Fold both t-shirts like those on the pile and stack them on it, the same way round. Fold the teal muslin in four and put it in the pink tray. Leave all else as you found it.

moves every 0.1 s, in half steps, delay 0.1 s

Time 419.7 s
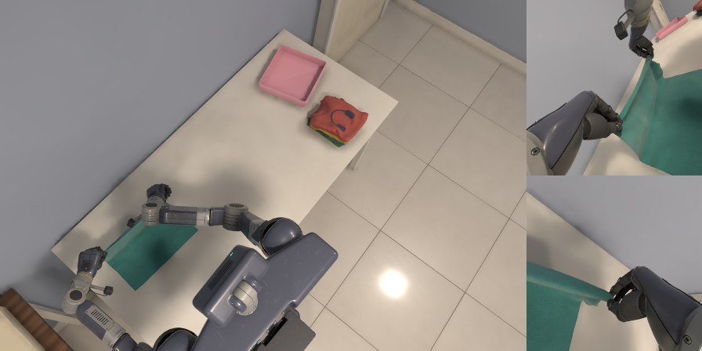C566 R408898402528595516454498589000t516542623i521556625m504553624r488550621l472553609e483864373 L356898344501592539496539408000t517457626i522448626m504449627r488453621l472451609e409874251

R532514480491510504500 L531514476491508500500e506504486
R532518480491510504500 L529516477489508501500
R531520481492510506500 L527520478492506502500
R529522482492508506500 L526522481492506502500
R527524482494508505500 L524524482491506500500
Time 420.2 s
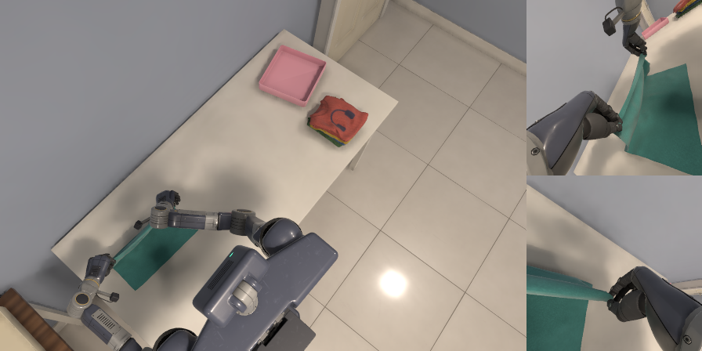C566 R415903396524597506462504592000t516542623i521556625m504553624r488550621l472553609e490870370 L363903337503595532490532406000t517457626i522448626m504449627r488453621l472451609e413876248

R525526483494510505500 L524526482491508500500
R525528483494510505500 L523528482492506502500
R523530484493508503500 L519528484492506502500
R524530486493508503500 L519530484492506502500
R523530487494508505500 L519530484494506501500
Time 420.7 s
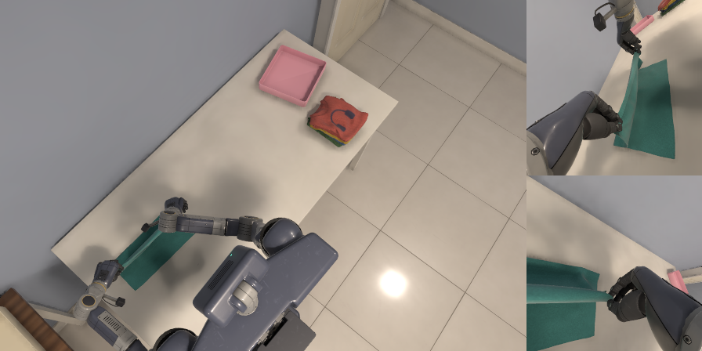C566 R421911390519598498469508595000t516542623i521556625m504553624r488550621l472553609e496875365 L369911332504597524484525404000t516457626i522448626m504449627r488453621l472451609e417878247

R517526489495506504500 L514524489496504500500
R510516493496504502500 L510518493496502500500
R505508497498502501500
hold
hold
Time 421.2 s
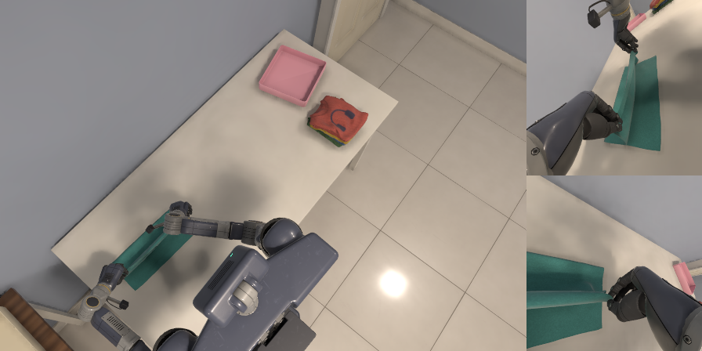C566 R424916388517598494473511596000t516542623i521556625m504553624r488550621l472553609e500878362 L372916330505598521481521404000t516457626i522448626m504449627r488453621l472451609e419879246

hold
hold
R505500497501500502500 L506500495498502501500
R510504493499502503500 L509504491
R514508491500502504500 L514508487496502502500
R515510490500504504500 L517512485
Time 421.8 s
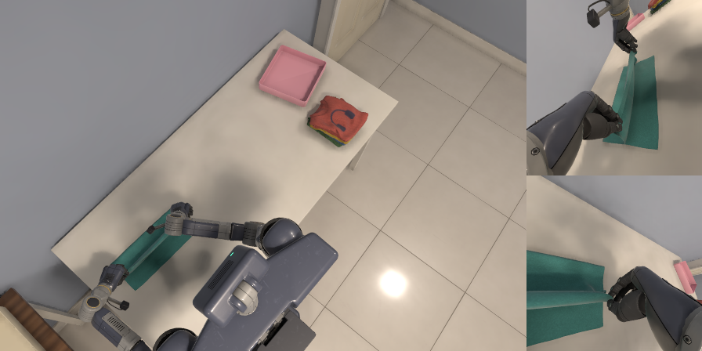C566 R425917387515599493474511596000t516542623i521556625m504553624r488550621l472553609e501879361 L373917329504598520480520404000t516457626i522448626m504449627r488453621l472451609e420880246

R514512489500504504500 L517514485496500502500
R514514489500504504500 L515514486496502502500
R513516489500504504500 L515516486496502500500
R513516489501504506500 L514516487496502500500
R513518489499502507500 L514518487495502503500
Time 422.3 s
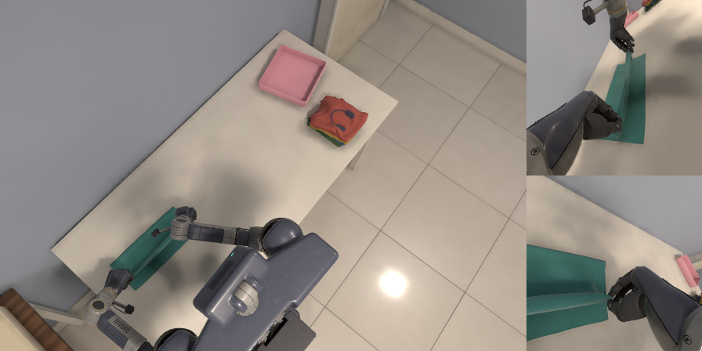C566 R428921384511599493477509597000t516542623i521556625m504553624r488550621l472553609e506882357 L377921325504599516479517404000t516457625i522448626m504449627r488453621l472451609e425881245

R512520492498504505500 L514518487495502503500
R510520493501504506500 L513518489
R510520493503504505500 L511520490496500500500
R510522493503504505500 L509522491496500500500e505500496
R508522494503504507500 L507522492496500502500
